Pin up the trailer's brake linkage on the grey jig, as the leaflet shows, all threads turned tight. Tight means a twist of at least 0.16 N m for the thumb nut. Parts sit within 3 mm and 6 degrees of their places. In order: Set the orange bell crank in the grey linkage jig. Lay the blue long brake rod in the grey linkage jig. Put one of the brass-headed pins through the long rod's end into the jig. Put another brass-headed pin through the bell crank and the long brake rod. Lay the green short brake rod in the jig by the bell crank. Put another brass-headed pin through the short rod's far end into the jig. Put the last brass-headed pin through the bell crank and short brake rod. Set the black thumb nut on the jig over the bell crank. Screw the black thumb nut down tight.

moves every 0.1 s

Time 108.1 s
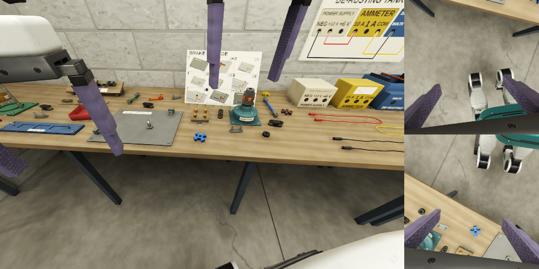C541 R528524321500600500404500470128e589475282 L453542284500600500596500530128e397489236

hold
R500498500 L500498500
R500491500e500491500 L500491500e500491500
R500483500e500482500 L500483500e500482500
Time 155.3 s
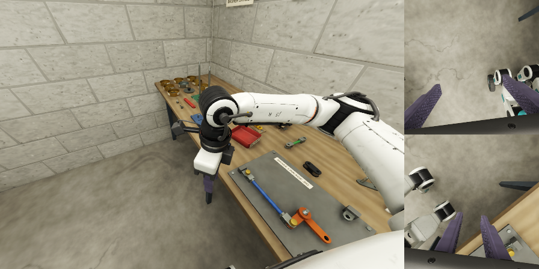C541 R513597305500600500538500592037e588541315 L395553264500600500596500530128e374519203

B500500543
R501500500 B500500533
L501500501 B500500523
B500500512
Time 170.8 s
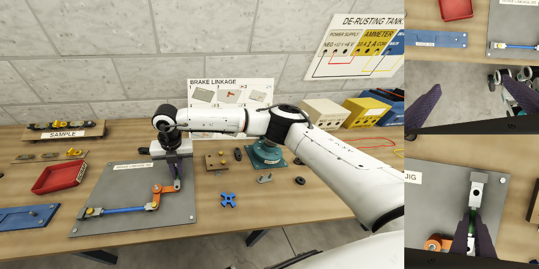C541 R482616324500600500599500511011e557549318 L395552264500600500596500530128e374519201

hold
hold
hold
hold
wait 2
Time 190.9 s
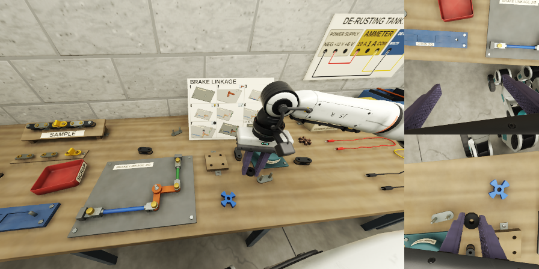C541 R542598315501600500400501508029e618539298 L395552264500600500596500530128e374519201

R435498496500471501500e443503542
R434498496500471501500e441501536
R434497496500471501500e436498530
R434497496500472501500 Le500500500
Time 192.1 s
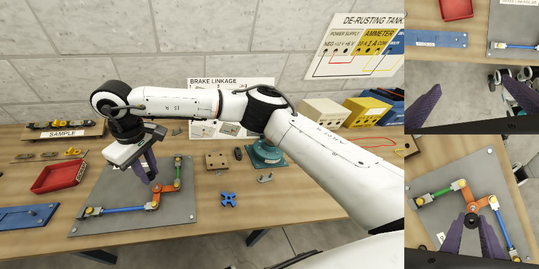C541 R463597310501600499458500409029e538537314 L395551264500600500596500530128e375518201

R493509501
R499503501
hold
R500500500
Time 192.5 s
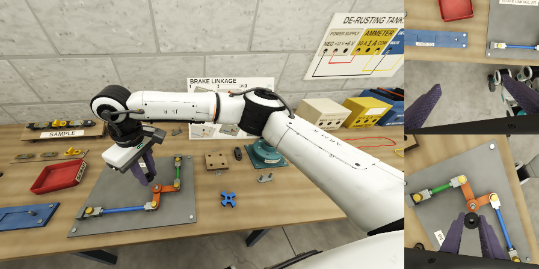C541 R462598310500600500460500409029e537538314 L395551264500600500596500530128e374518201

R501501500500498500500
R504505498500490500500
R508509497500482500500
R510511496500479500500
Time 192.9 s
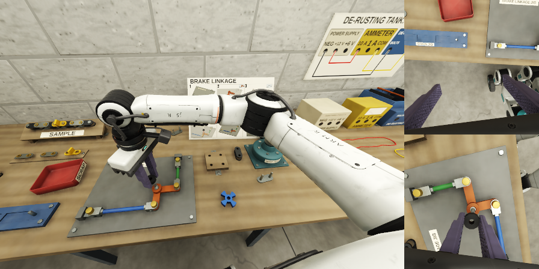C541 R464601309500600500477500403029e539539315 L395551264500600500596500530128e374518201

R509511496500480500500
R505510497500487500500
R502509499
R501509500
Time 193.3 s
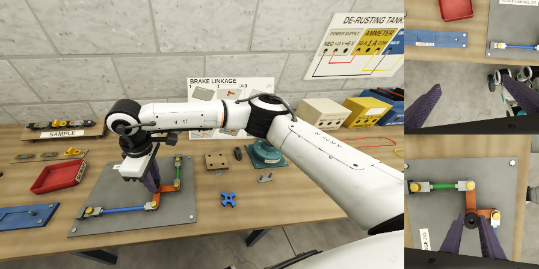C541 R466605308500600500493500400029e541541315 L395551264500600500596500530128e374518201

R501509500500500500500
R500505500
hold
hold
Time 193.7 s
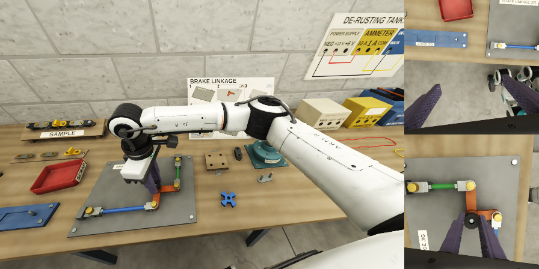C541 R466607308500600500493500400029e541542315 L395551264500600500596500530128e374518201

R500501500500523500500
R500501500500546500500
R500501500500555500500
R500501499500555500500
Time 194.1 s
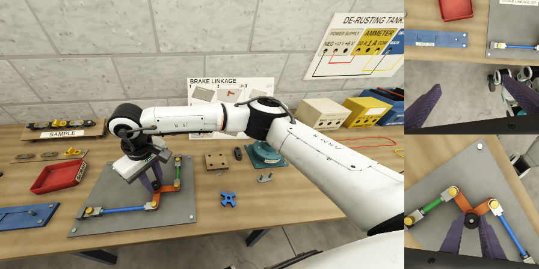C541 R466607308500600500442500419029e541543315 L395551264500600500596500530128e374518201

R500501499500555500500
R499501499500555500500
R499501500500555500500e500506499
R499501500500555500500
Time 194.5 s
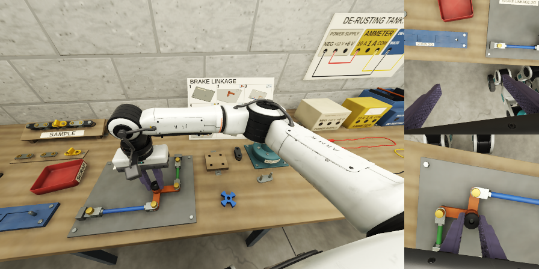C541 R466607308500600500401500488029e541545315 L395552264500600500596500530128e374519201

R499501500500555500500
R499501500500555500500
R499501500500555500500
R499501500500555500500
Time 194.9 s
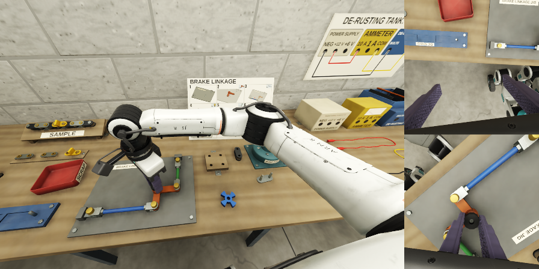C541 R466608308500600500431500573029e540546315 L395552264500600500596500530128e374519201

R499501500500555500500e499509498
R499501500500556500500
R499501500500556500500
R499501500500555500500
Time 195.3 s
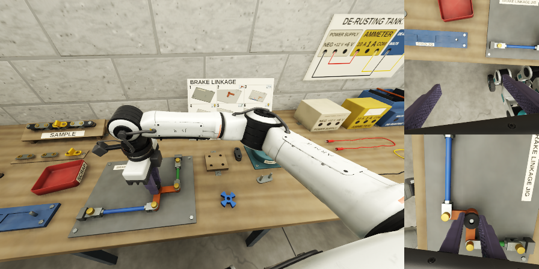C541 R466608308500600500508500600029e540550314 L395552264500600500596500530128e374519201

R499501500500555500500
R499501501500555500500
R499501501500555500500
R499501501500555500500
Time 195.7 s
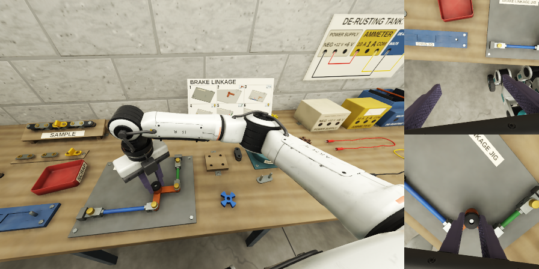C541 R466608308500600500579500561029e540552314 L395552264500600500596500530128e374519201

R499501501500555500500
R500501501501555500500e501497501
R500501501500555500500
R500501500500555500500
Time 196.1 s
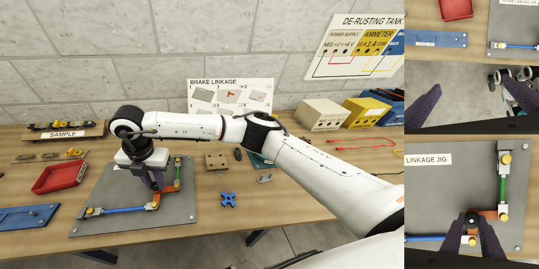C541 R466608308500600500598500483029e540552314 L395552264500600500596500530128e374519201

R500501500500556500500
R500501500500555500500
R500501500500555500500
R500501500500551500513
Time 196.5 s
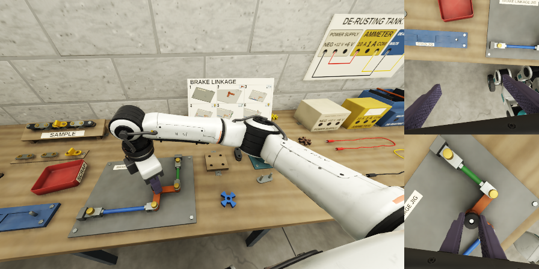C541 R466608308500600500554500416029e540555313 L395552264500600500596500530128e374519201

R500501500500532500500
R500501500500512500500
hold
R500499500500495500500
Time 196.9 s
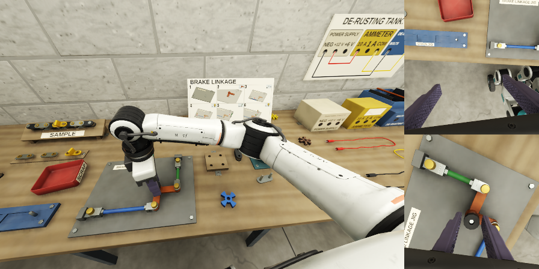C541 R466609308500600500537500407042e540556313 L395552264500600500596500530128e374519201

R499499500500475500500
R499499500500455500500
R500500500500446500500
R500500500500444500500
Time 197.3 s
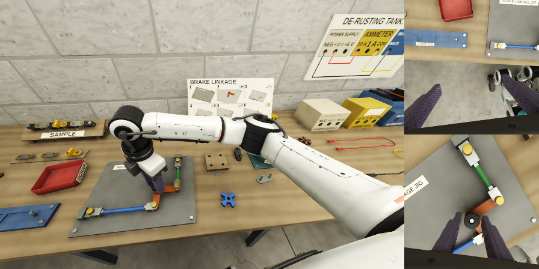C541 R466608308500600500586500450042e540554313 L395552264500600500596500530128e374519201

R500500500500443500500
R500500500500443500500
R500500500500443500500
R500500500500444500500
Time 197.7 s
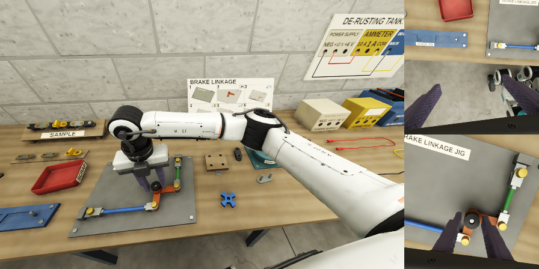C541 R466608308500600500594500533042e540550314 L395552264500600500596500530128e374519201

R500500500500444500500
R500500500500443500500e502497501
R500500500500443500500
R500500500500444500500
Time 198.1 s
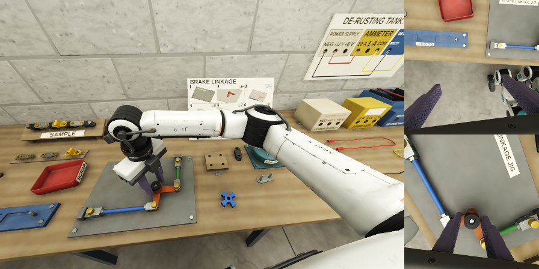C541 R466608308500600500537500593042e540548314 L395552264500600500596500530128e374519201

R500500500500444500500
R500500500500443500500
R500500500500443500500
R500500500499444500500
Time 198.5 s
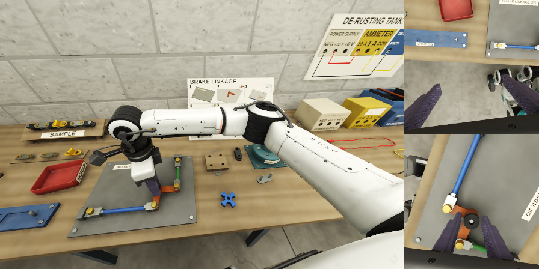C541 R466608308500600500454500589042e541546315 L395552264500600500596500530128e374519201

R500500500499444500500
R500500501500443500500
R500500500500443500500
R500500500500444500500
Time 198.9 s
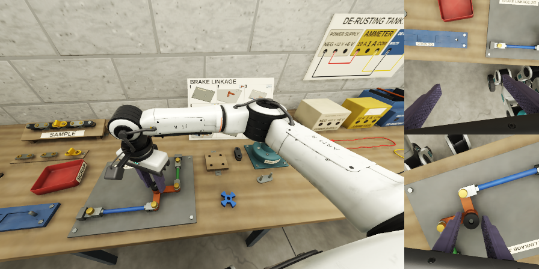C541 R466608308500600500403500523042e541544315 L395552264500600500596500530128e374519201

R500500500500444500500
R500500500500447500460
R500500500500467500460
R500500500500489500460
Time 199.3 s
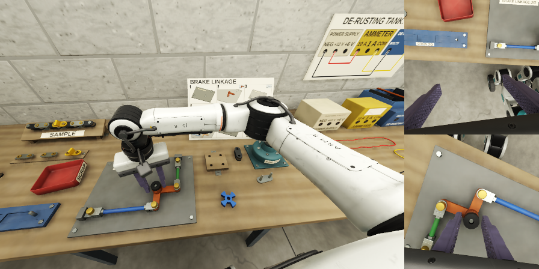C541 R466608308500600500407500463042e541543315 L395552264500600500596500530128e374519201

hold
R500499500500500500500
R499499500500500500490
R499499500500504500490
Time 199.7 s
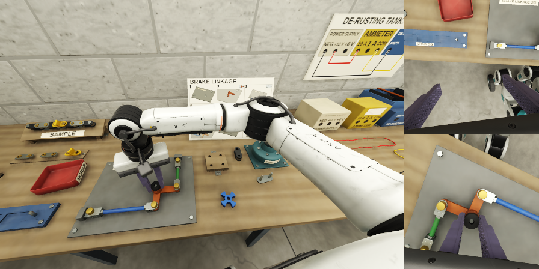C541 R466608308500600500407500464029e541543315 L395552264500600500596500530128e374519201

R499500500500524500490
R499500500500545500500e499506499
R499500500500554500500
R499500500500557500500
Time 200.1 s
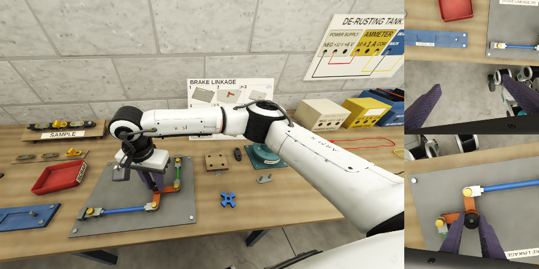C541 R466609308500600500404500528029e541545315 L395552264500600500596500530128e374519201

R499500500500557500500
R499500500500557500500
R499500500500557500500
R499500500500557500500
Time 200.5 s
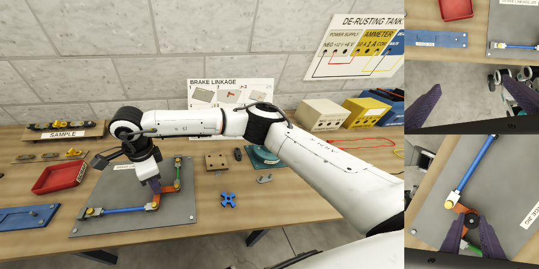C541 R466609308500600500459500591029e541546315 L395552264500600500596500530128e374519201

R499500500500557500500
R499500500500557500500
R499500500500557500500
R499500500500557500500
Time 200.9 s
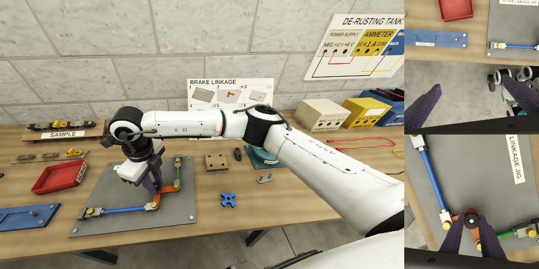C541 R466609308500600500542500591029e541548315 L395552264500600500596500530128e374519201

R499500500500557500500
R499500500500557500500e498509498
R499500500500557500500
R499500500500557500500
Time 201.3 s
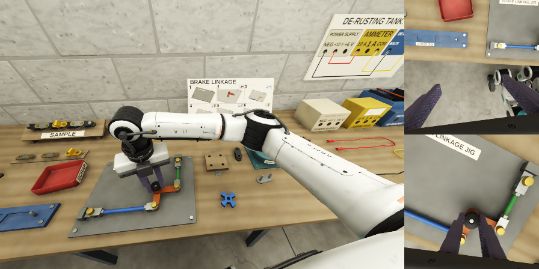C541 R466609308500600500596500528029e540551314 L395552264500600500596500530128e374519201

R499500500500557500500
R499500500500557500500
R499500500500557500500
R499500500500557500500
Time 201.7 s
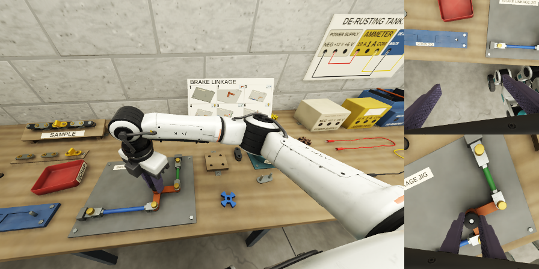C541 R466609308500600500589500455029e540553313 L395552264500600500596500530128e374519201

R499500500500557500500
R499500500500553500500
R499500500500533500500
R499499500500512500500
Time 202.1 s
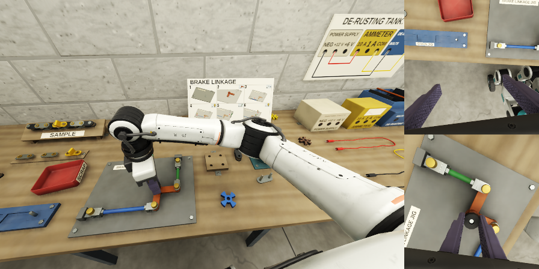C541 R466609308500600500537500407029e540556313 L395552264500600500596500530128e374519201

hold
hold
R499499500500500500513
hold
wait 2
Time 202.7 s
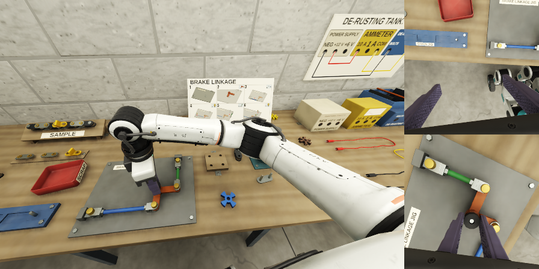C541 R466609308500600500536500407042e539556313 L395552264500600500596500530128e374519201

hold
R501501500
R501501500500496500500
R500500500500476500500
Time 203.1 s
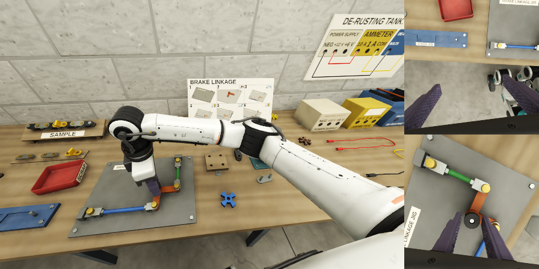C541 R466609308500600500539500408042e540556313 L395552264500600500596500530128e374519201

R500500500500455500500
R500500500500445500500
R500500500500443500500
R500500500500443500500
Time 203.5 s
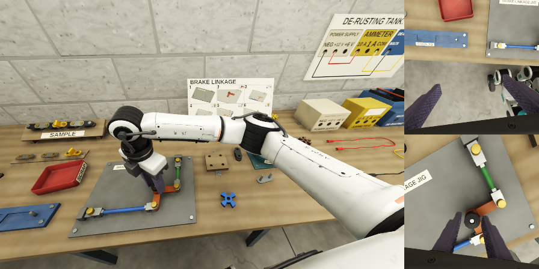C541 R466609308500600500592500460042e540552313 L395552264500600500596500530128e374519201

R500500500500444500500
R500500500500444500500e501497501
R500500500500443500500
R500500500500443500500
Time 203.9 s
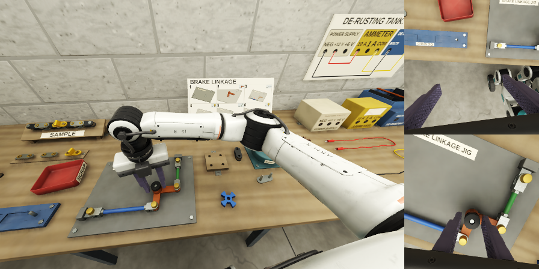C541 R466609308500600500590500543042e540550314 L395552264500600500596500530128e374519201

R500499500500444500500
R500500500499444500500
R500500500499443500500
R500500500500443500500
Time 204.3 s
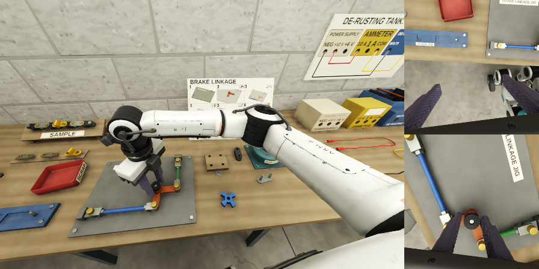C541 R466608308500600500527500596042e540547315 L395552264500600500596500530128e374519201

R500500500500444500500
R500500500500444500500
R500500500500443500500
R500500500500443500500
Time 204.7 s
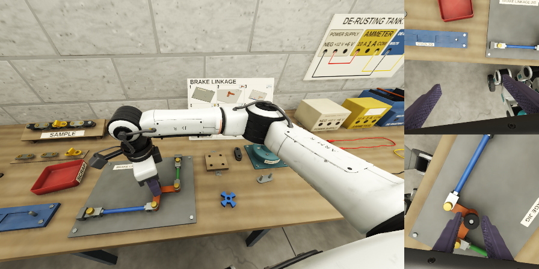C541 R466608308500600500445500583042e541545315 L395552264500600500596500530128e374519201

R500500500500444500500
R500500500500444500500
R500500500500443500500
R500500500500443500500
